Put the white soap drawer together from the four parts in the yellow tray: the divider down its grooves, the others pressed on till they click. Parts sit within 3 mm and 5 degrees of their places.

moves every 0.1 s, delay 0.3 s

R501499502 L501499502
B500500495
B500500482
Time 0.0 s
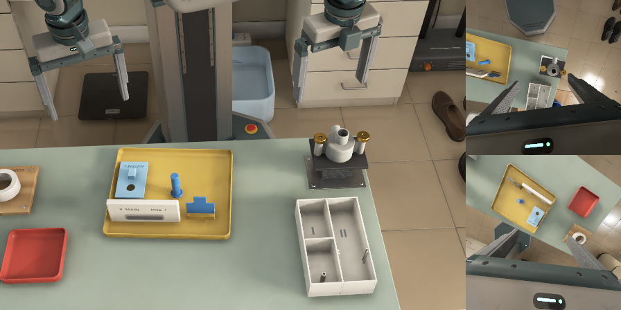C550 R431706450500600500408500461128e360616491 L548703459500600500592500539128e612655512

B500500465
L498499501 B500500449
R498499501 L498499501 B500500438
B500500431
B500500431
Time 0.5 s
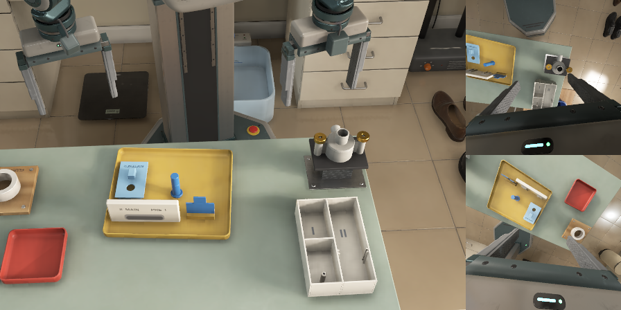C550 R423706454500600500405500468128e356616497 L540703455500600500595500532128e608655506

B500500437
B500500448
B500500462
B500500480
hold
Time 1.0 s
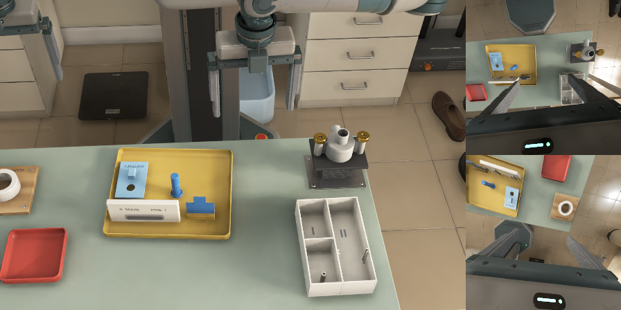C550 R396706469500600500401500489128e339616528 L510703445500600500599500511128e586655478

hold
hold
hold
hold
L495506496500491500485e495492500
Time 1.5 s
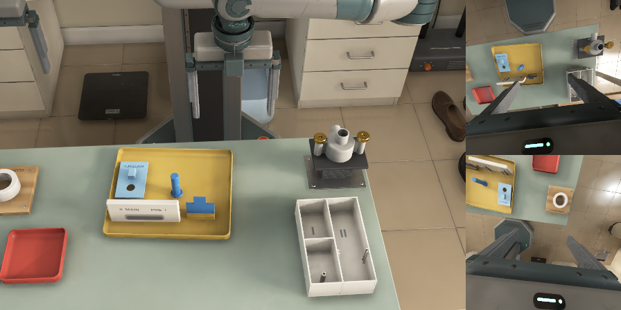C550 R388706475500600500400500496128e335616538 L501703443500600500600500504128e579655471

L490515491500481500464e490492498
L484524485500470500500e483495495
L480530482500464500475
L479534482499460500500
L479537482499459500479
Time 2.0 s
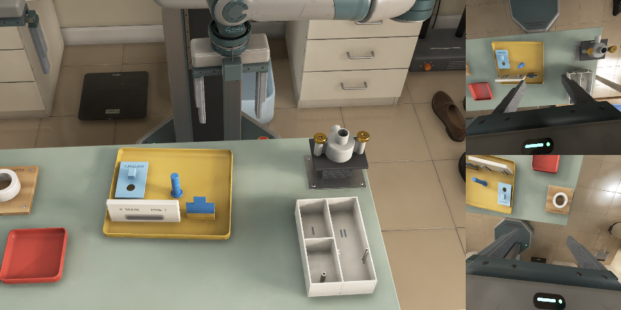C550 R388706475500600500400500496128e335616538 L499706441500600501599499515092e578653471

L481539484499458501500
L483541486499458501479
L486542487499458501500
L487544489499458500495
L489545491499459500500
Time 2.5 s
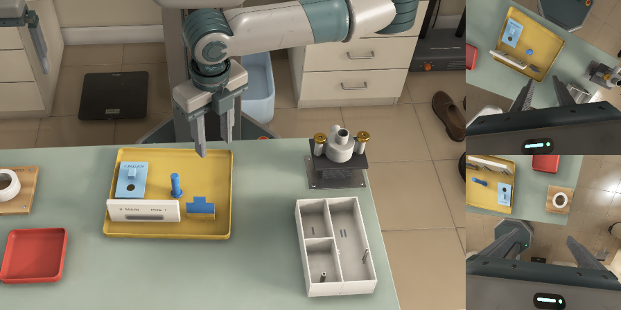C550 R388706475500600500400500496128e335616538 L491718435501600501581499559049e569656468

L491546493499459500500
L494545495499459501500
L496544497499461501500
L498537498499471501500
L499529500
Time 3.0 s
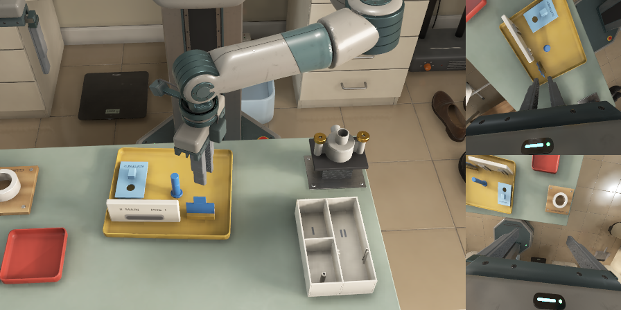C550 R388706475500600500400500496128e335616538 L486737430501600500531499595023e563665465

L500517500
L501509501
L501502501500499500500
hold
L501499501
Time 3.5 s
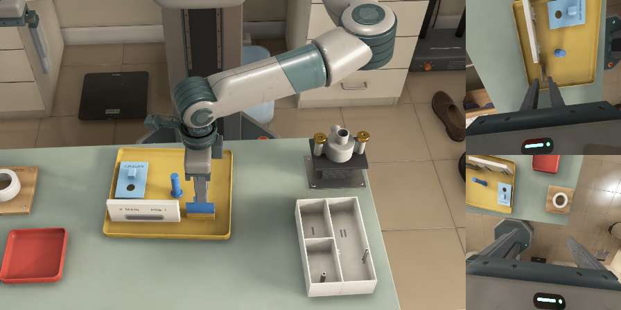C550 R388706475500600500400500496128e335616538 L485750429500600500501500600023e562673464

hold
hold
hold
hold
L501498502
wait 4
L499505501500501500500
L497511500
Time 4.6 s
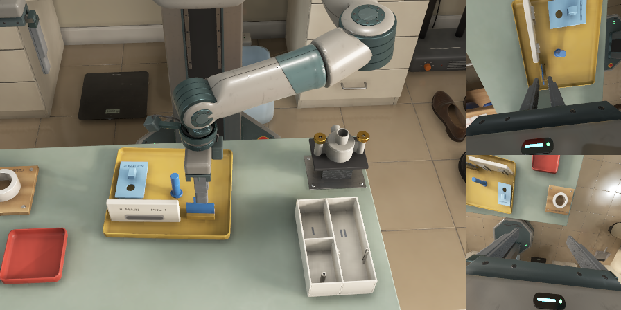C550 R388706475500600500400500496128e335616538 L485750429500600500500500600023e562674464

L497519501500502501500
L498522500
L500520501
L501515501
L501509501
L500504502
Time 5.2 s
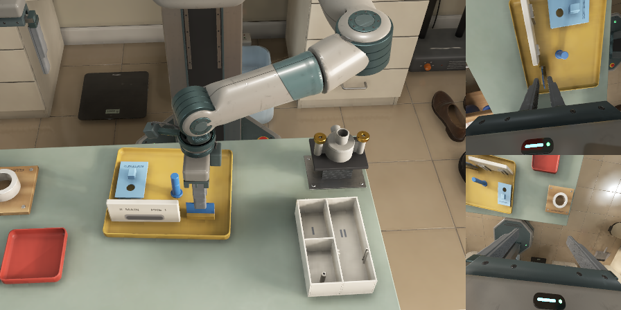C550 R388706475500600500400500496128e335616538 L484755429500600500502500600023e561677464

hold
L500500502499500500477
L501499501
hold
L501499501500500500500
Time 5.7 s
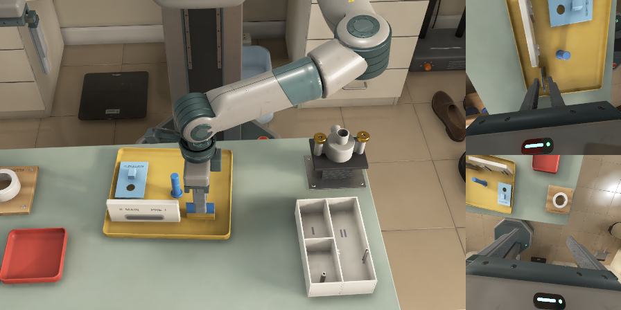C550 R388706475500600500400500496128e335616538 L484759429499600500502500600020e561679464

L501499501
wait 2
L501489501
L502478501
L505462499499499500500e504475501
L512451497498499500500
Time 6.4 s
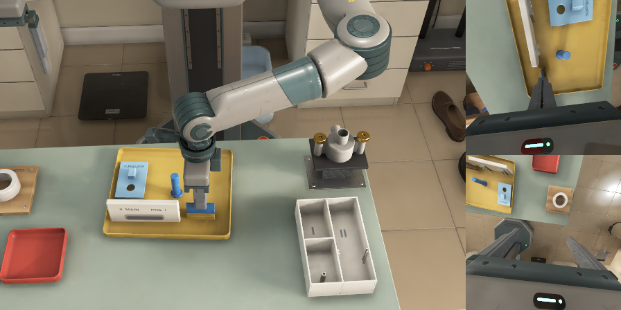C550 R388706475500600500400500496128e335616538 L484759429500600500502500600002e561679464

L527447492497498500500
L543451486497498500500
L558465481496498500500
L569478477496498500500
L575490476496498499500
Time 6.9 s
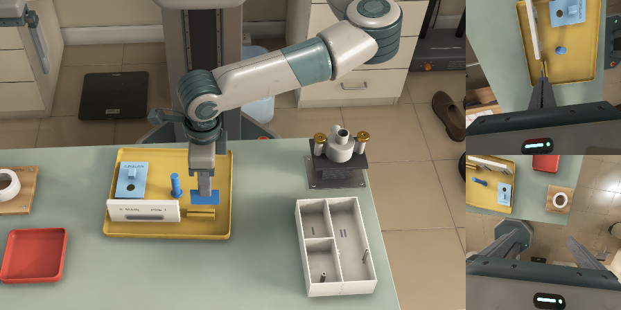C550 R388706475500600500400500496128e335616538 L488744427500600497501503600002e564670465

L576495476496498499500
L577498476496498499500
L577499475496498500500
L577499475495498500500e541501522
L577499475495498500500
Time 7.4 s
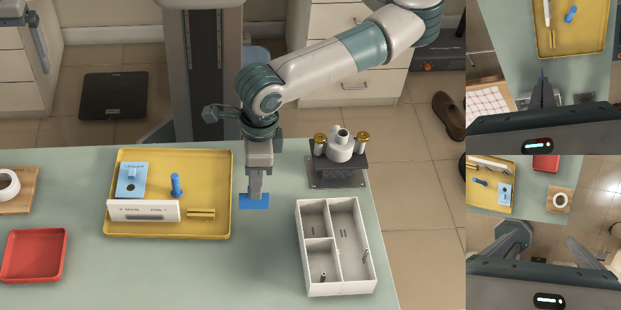C550 R388706475500600500400500496128e335616538 L514737418500600492498508600002e583666471

L576501475495498499500
L573503477496498499500
L564508479496498499500
L553513483496498500500
L537517489
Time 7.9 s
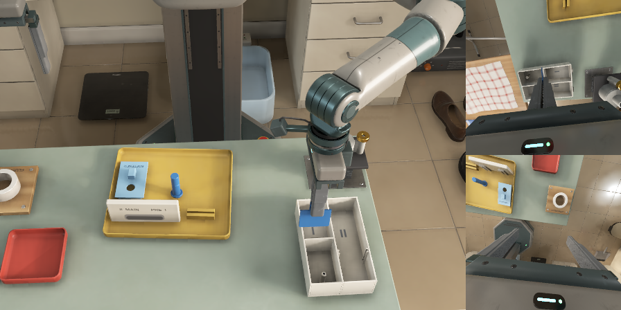C550 R388706475500600500400500496128e335616538 L544737408500599487496513599002e599667480

L523517494
L511513497
L504509499
L501505500
L500503501
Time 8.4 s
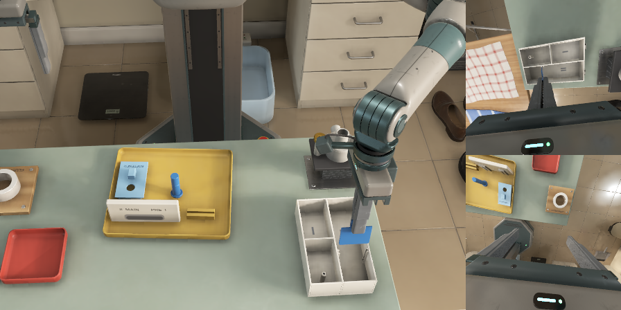C550 R388706475500600500400500496128e335616538 L560742403500599483494517598002e607670485

hold
hold
hold
hold
hold
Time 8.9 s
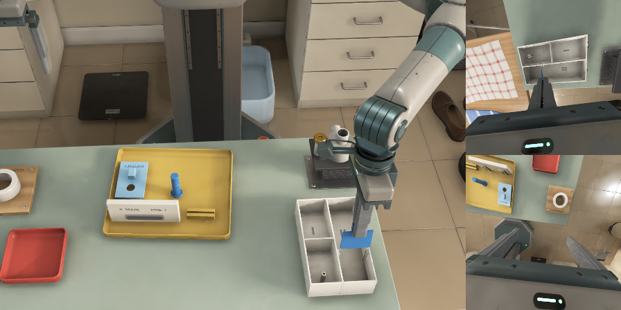C550 R388706475500600500400500496128e335616538 L562745402500599483494517598002e607672485

hold
L500499501
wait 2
L499501501
L499503500
L498505499
L499505499
L499505500
L500505501
L500504502
L500503502
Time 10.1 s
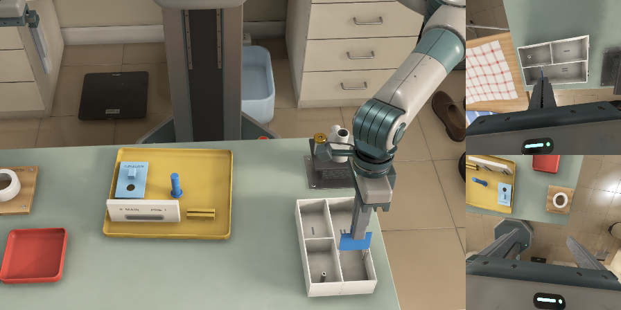C550 R388706475500600500400500496128e335616538 L561747402500599483494517598002e607673485

L500501503
L500501503
hold
L501502502502500500500
L501501500506500500500
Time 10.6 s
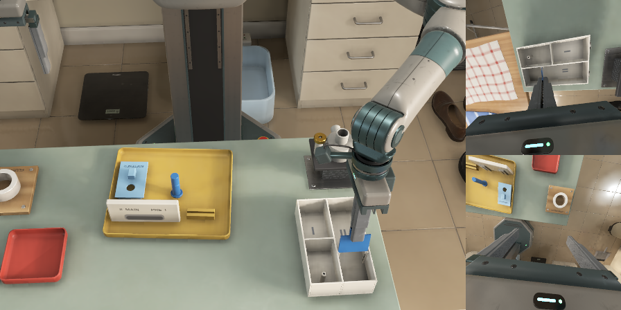C550 R388706475500600500400500496128e335616538 L561748402500598483494517598002e607674485

L501501498509500500500
L500502497510500500500
L500503497509500500500
L500504498508500500500
L500504498507500500500
